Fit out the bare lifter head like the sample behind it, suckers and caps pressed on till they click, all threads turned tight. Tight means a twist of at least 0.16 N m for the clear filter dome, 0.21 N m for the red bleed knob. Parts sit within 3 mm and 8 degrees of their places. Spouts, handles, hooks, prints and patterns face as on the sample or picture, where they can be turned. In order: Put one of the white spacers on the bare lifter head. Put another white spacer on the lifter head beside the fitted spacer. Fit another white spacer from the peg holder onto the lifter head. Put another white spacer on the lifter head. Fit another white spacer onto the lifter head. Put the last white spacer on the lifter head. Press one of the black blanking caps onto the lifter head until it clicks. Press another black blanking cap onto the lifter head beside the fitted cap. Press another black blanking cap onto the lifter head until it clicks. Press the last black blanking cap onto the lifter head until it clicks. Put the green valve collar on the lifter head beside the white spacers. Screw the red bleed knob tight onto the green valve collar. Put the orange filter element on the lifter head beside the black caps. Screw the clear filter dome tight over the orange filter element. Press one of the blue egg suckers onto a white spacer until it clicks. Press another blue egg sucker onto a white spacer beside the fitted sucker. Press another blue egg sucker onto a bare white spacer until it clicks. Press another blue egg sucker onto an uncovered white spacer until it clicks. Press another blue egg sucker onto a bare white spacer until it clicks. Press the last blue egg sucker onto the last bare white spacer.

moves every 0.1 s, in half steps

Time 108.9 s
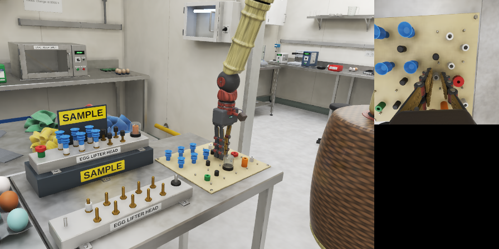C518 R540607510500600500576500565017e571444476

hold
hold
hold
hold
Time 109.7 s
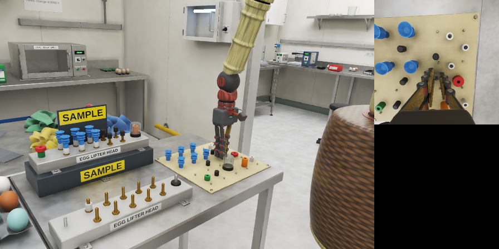C518 R540607510500600500576500565013e571444476

R500468494
R487450479
R470442457
R450448436
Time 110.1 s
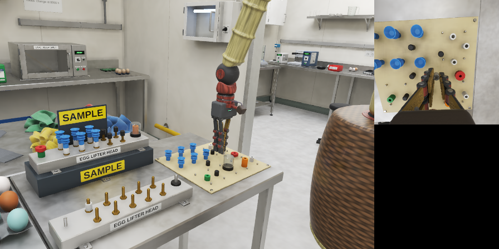C518 R538600507500600501576500565013e571437470

R441466422
R435480416
R433486415
R435486416
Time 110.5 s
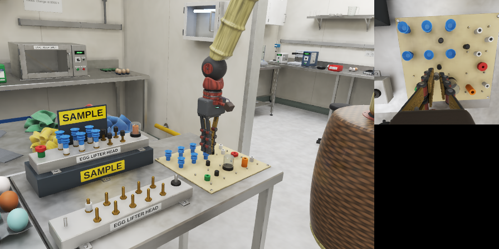C518 R523594488501600501576499565013e564433458

R435486414
R435486414
R435488414
R433488413
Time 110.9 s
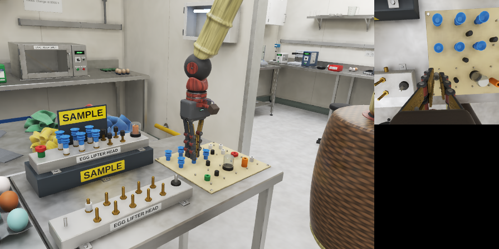C518 R509591470500600501576499565013e557432445

R433488413
R435488414
R435488416
R435486416
